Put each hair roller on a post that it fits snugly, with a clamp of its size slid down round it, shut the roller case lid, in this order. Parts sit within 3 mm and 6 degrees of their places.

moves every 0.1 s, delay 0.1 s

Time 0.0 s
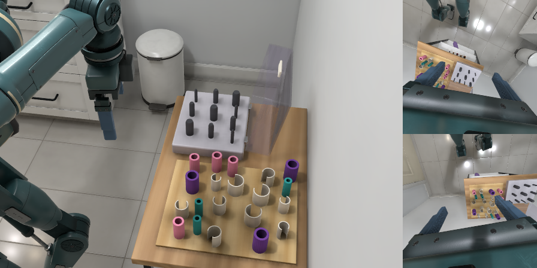C546 R462653409500600499498501600110e421611347 L439651500499600500498500600110e383613545

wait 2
L500500499498498500500
L500501497495496500500
L500501495492493499500
L501501493490490499500e492505506
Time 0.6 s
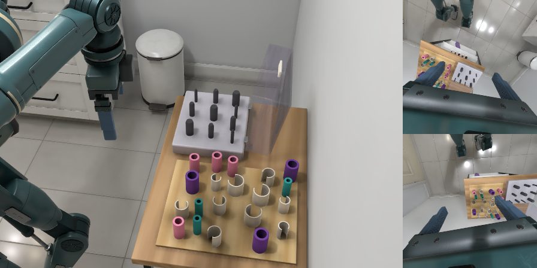C546 R462653409500600499498501600110e421611347 L439651498500600493492507599110e382615547

L501500492486487500500e490506507
L502498489483484500500e489509510
L503496487480481501500e489512512
L504493486476479502500e488515513
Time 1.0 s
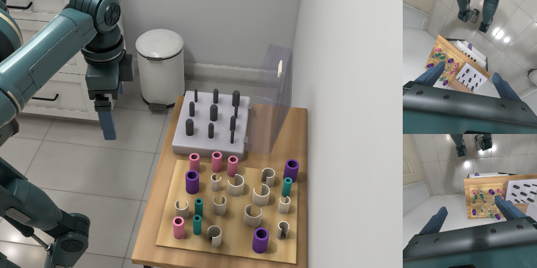C546 R461653409500600499498501600110e421611347 L440650493504595469469531590110e378618551

L505489485472477504500e487518514
L507485484469475507500e487521514
L509479485466474511500e488523514
L511473488462473514500e489526515
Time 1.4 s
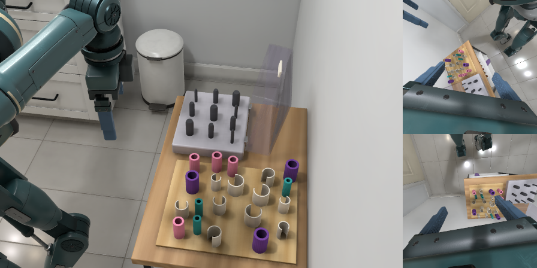C546 R461653409500600499498501600110e421611347 L443644486514573433436558550110e373627557

L513468492459473518500e490529515
L515464497456475522500e492533515
L518461504453477526500e495535513
L522461512450480531500e498536512
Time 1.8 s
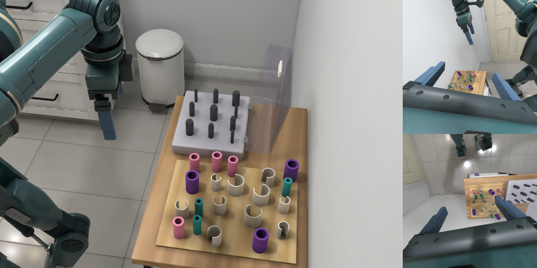C546 R462653409500600499498501600110e421611347 L450628485530525408411542483110e369640563

L524463519447485535500e501539511
L528468526445489539500e505540509
L532476530443494543500e510539506
L536487531442499545500e515539505
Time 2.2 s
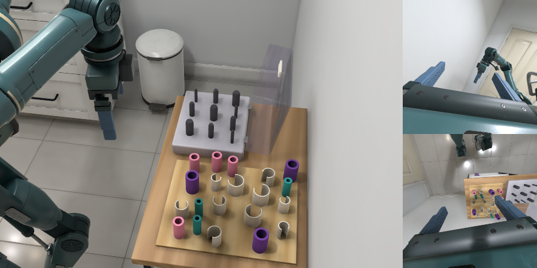C546 R461653409500600499498501600110e421611347 L464613497550468420419449470110e371657567

L540500529442504547500e518540503
L542513522443508548500e523537499
L543525510444512549500e526534496
L542537496446515551500
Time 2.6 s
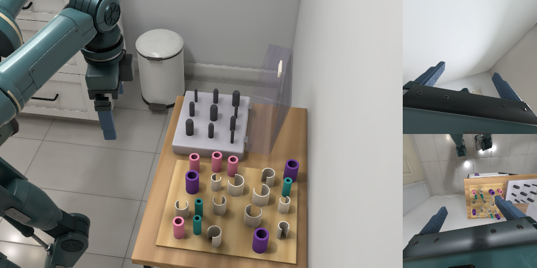C546 R461653409500600499498501600110e421611347 L480619504569455444470411535110e380673566

L539548481449517553500
L532556466454517553500e534523488
L523562453460516554500e534515487
L513566445466514555500e534509486
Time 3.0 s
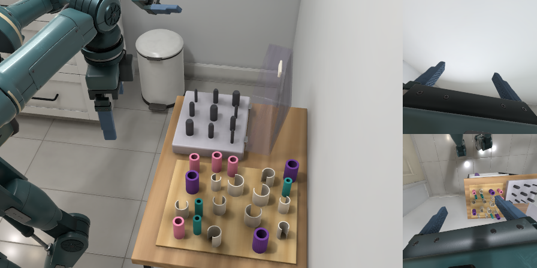C546 R462653409500600499498501600110e421611347 L495642490583482447544464582110e395683561

L500569442473512555500e531505486
L489571445481508555500e529501486
L480571454489503553500e527496487
L474569466496499550500e523493489
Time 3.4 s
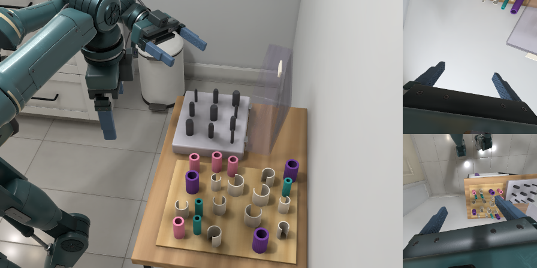C546 R461653409500600499498501600110e421611347 L491673466571530436554535577110e408684555

L469566479502495546500e520491490
L468560492507492541500e516489493
L467555502510489537500e514489493
L468547510513488532500e512489494
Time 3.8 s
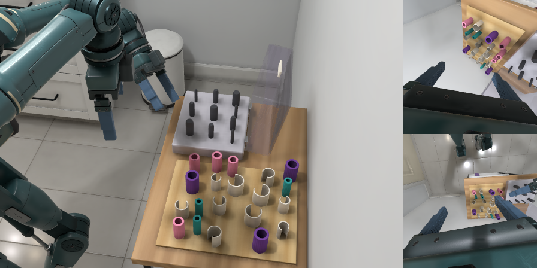C546 R461653409500600499498501600110e421611347 L477700461544573447515552584110e415680552

L468540516515488528500e511489494
L470533520515487525500e508489497
L473526521515487521500e508490496
L476520522515489517500e507491496
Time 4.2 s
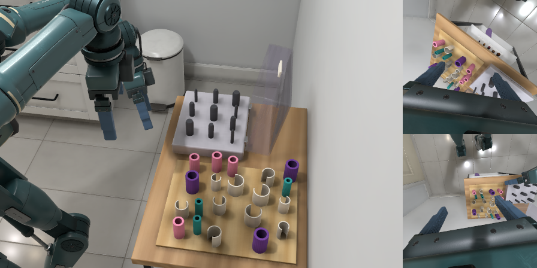C546 R462653409500600499498501600110e421611347 L464715469520594473481531593110e419676550

L479515521514490514500e506492496
L482511519512491511500e505492496
L485507516511493509500e504493498
L488505513509494507500
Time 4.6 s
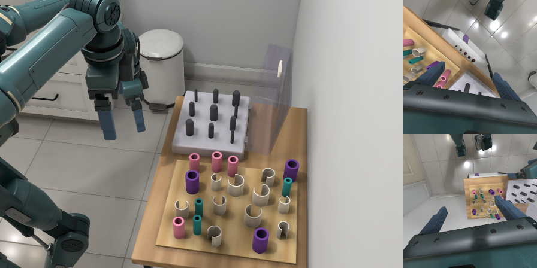C546 R461653409500600499498501600110e421611347 L456721478505600493465508593110e420672549

L492503509506496505500
L495502506504498503500
hold
hold
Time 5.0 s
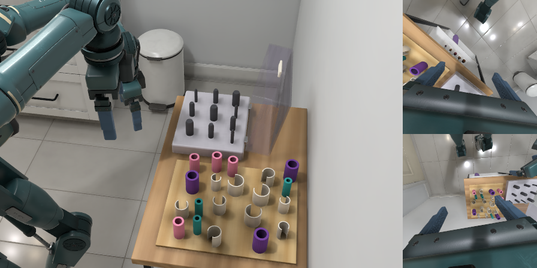C546 R461653409500600499498501600110e421611347 L453722480500600500461500592110e421672548

hold
B501500495
B505499484
B509497470
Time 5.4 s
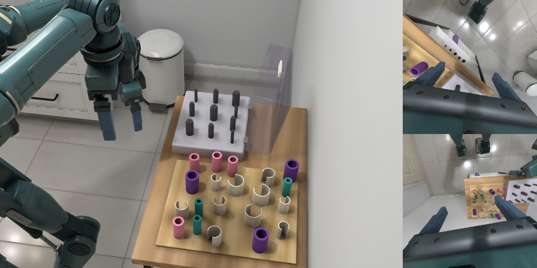C546 R461653407500600499500501600110e420611346 L455722479500600500463500593110e424672547

B513496457
B517495446
B520494437
B521493431
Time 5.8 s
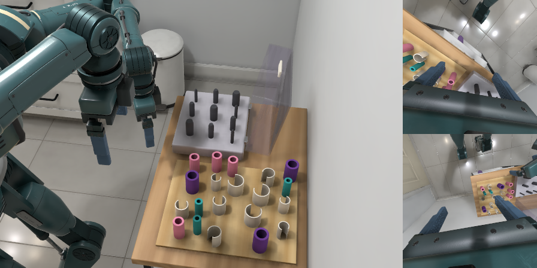C546 R464653389500600499516501599110e412611335 L468722461500600500478500598110e449672533

B522492428
B522492427
B521493430
B519494436
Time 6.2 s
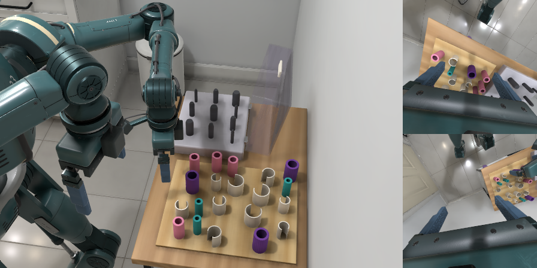C546 R461653363500600500537500593110e399611322 L481722432500600500500500600110e478672508

B517495444
B514496454
B510497466
B506498480
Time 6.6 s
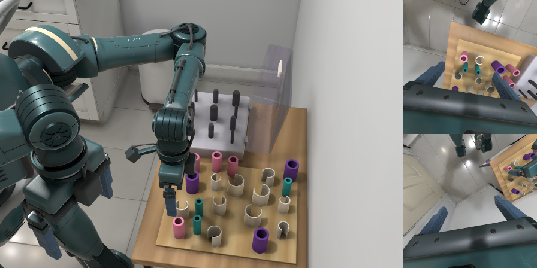C546 R456653347500600500551500586110e389611316 L487722412500600500515500599110e494672488

hold
hold
B500500500
L500501500
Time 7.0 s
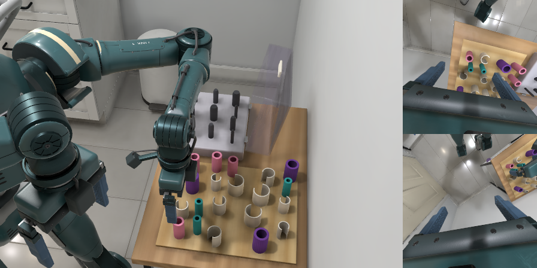C546 R456653347500600500551501586110e388611315 L487722411500600500516500599110e495672486

L500507499
L501514499500500500460
L501522499500500500460
L501528498500500500460
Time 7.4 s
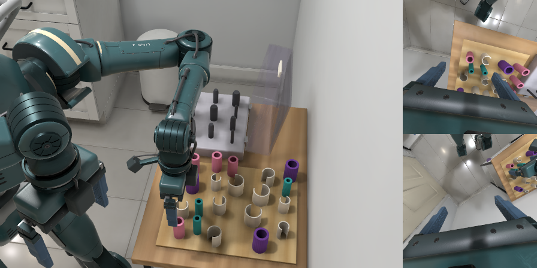C546 R456653346500600500551501586110e388611315 L487729411500600500516500599093e495675486

L500525499500500500460
L500519499500500500460
L500511500500500500460
L500505500
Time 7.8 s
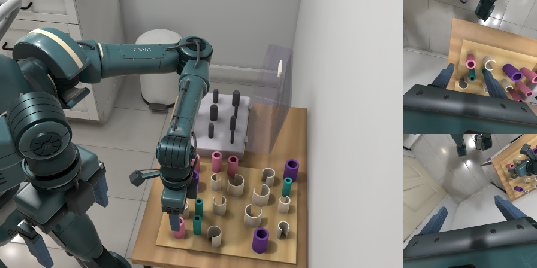C546 R456653346500600500551501586110e388611315 L487736410500600500516500599062e495678485

L500502500
hold
hold
hold
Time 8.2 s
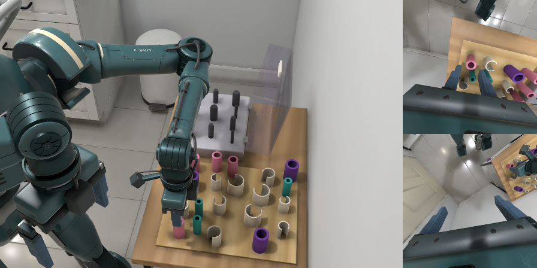C546 R456653346499600500551501586110e388611315 L487737410500600500516500599040e495679485

L499503502
L497508503
L498514503
L500519501
L500523500
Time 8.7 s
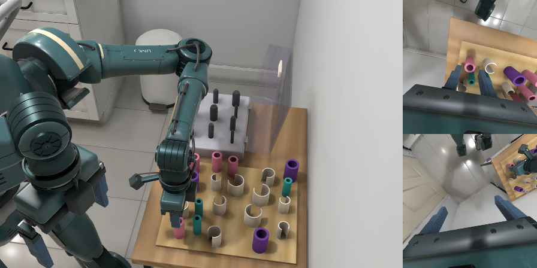C546 R456653346500600500551501586110e388611315 L487742411500600500516500599040e494681486

L500524500500500500480
L500517500
L500508500
hold
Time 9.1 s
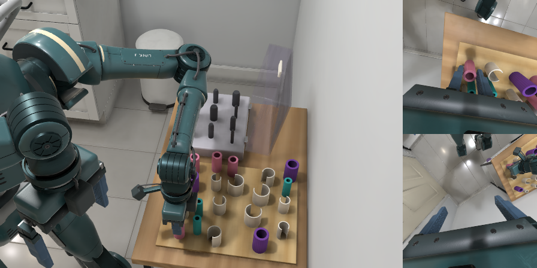C546 R456653346500600500551501586110e388611315 L487749411500600500516500599027e494684486

hold
L500502501500500500500
L500502501500500500490
hold
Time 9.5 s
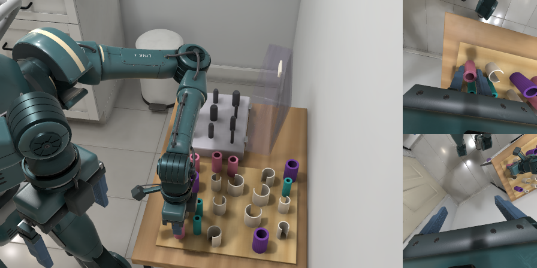C546 R456653346500600500551501586110e388611315 L487749411500600500516500599027e494684486

L500500500
L500495501
L500483503e502488503
L501470506
L503463514
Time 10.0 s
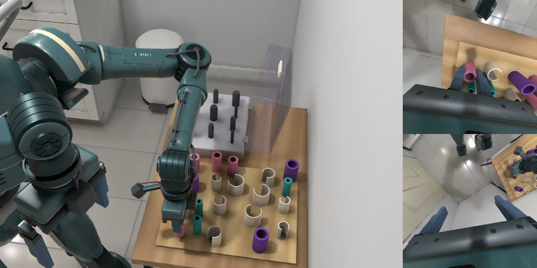C546 R456653346499600500551501586110e388611315 L487744412500600500516500599027e494680488

L504461523
L506466533
L507475541
L508483546
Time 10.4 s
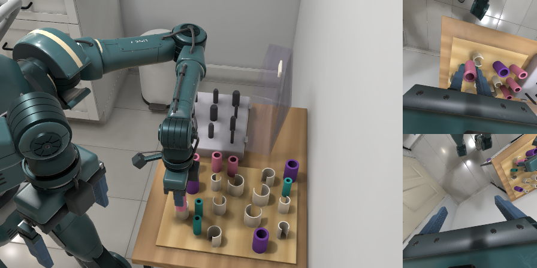C546 R456653346500600500551501586110e388611315 L489728426500600500516500599027e488673502

L508489549
L507493550
L506495550
L504495550
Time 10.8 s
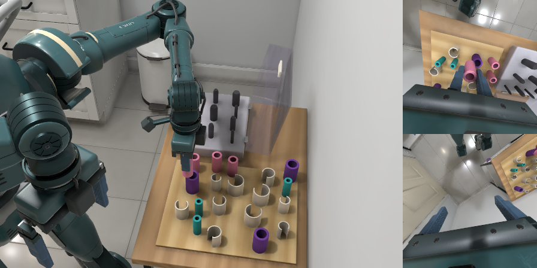C546 R456653346499600500551501586110e388611315 L492724445500600499516500599027e473668521

L503495551
L502496551
L501496551
L501496551e455493519
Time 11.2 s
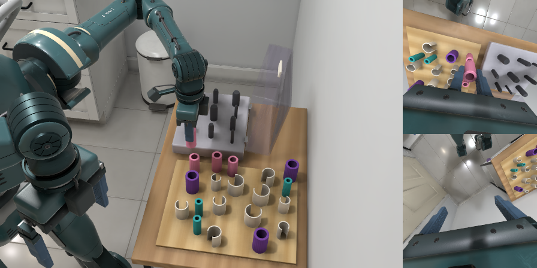C546 R456653346499600500551501586110e388611315 L494722468500600499516501599027e452663534

L500497551e456496515
L499497551
L499497551
L499498548501500501500
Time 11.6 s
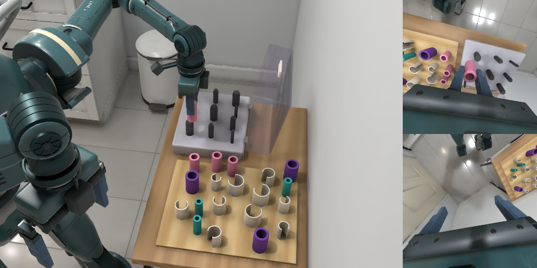C546 R456653346500600500551501586110e388611315 L494721490501600499516501599027e434660539

L499500545
L499502535
L499504524e488502501
L500504513
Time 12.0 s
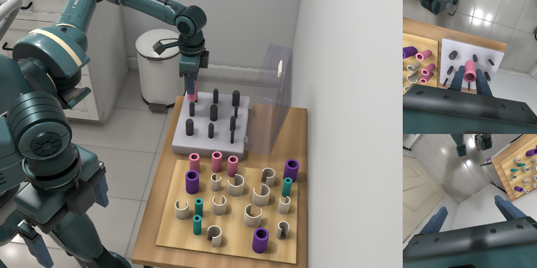C546 R456653346500600500551501586110e388611315 L494721509500600500515500599027e425659540

L500503505
L500502501
L500502500
hold
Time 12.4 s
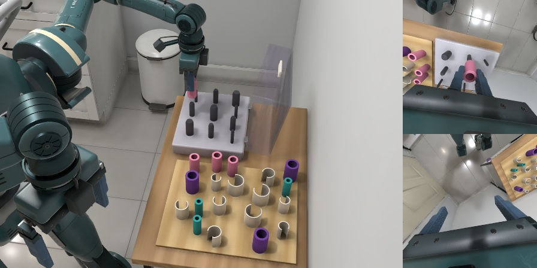C546 R456653346500600500551501586110e388611315 L494722510500600500515500599027e425659540

hold
hold
L499508499499500499500
L499515499498500499500
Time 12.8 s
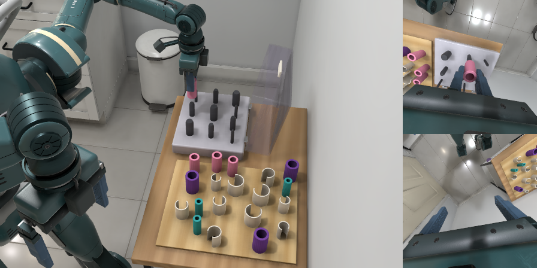C546 R456653346499600500551501586110e388611315 L493724510500600500515500599027e424659540

L499518500
L500519500
L500521500
L500523500
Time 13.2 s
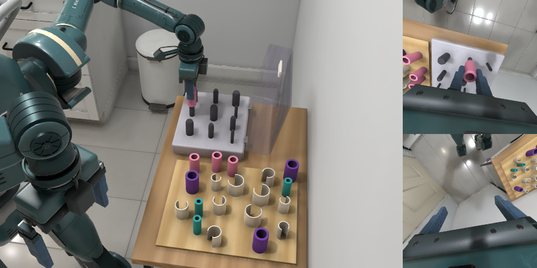C546 R456653346500600500551501586110e388611315 L493733510501600498515501599027e426659540

L500522500
L500519500500500500510
L500513500
L500507500
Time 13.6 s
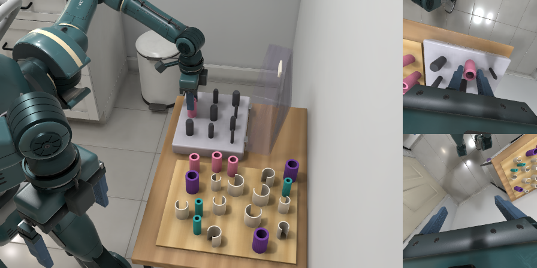C546 R456653346500600500551501586110e388611315 L493741510501600499516501599037e428659540

hold
hold
L500500500
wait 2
L500497500e496503501
L500493500
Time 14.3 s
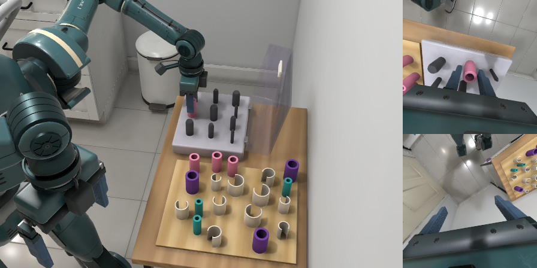C546 R456653346499600500551501586110e388611315 L493742510500600499515501599037e428660540

L500484500
L501476498
L503474492
L506479485
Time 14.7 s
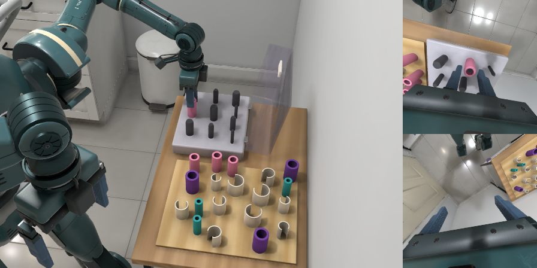C546 R456653346500600500551501586110e388611315 L494732508501600499515501599037e427659540

L511490473
L515501462501500500503
L517508456
L518511455
